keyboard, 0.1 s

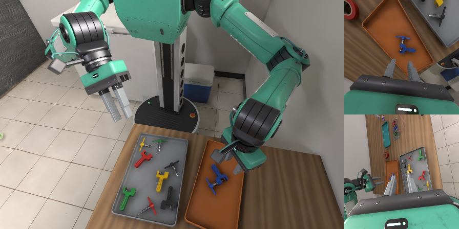R -131 330 288, 34 77 -54, -86 49 17, 30. L 174 487 227, 2 100 0, -38 1 93, 34. Camera 1408, -1 76 66, 100 1 0

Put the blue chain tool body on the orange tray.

esc
